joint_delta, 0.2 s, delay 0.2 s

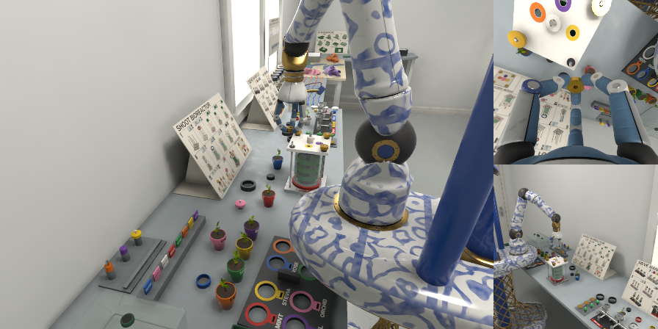R joints -7 14 -53 120 15 52 -150, 336 -236 253, 1 0 -100, -9 100 0, 21, tips 0 -18 146, 16 9 146, -16 9 146. Torso joints 593. Base. Camera 60 607 602, 40 -78 -48, -89 -45 -2

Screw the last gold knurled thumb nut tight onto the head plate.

R546530517496527483367485t500512495i486492492m514491492 B500500500
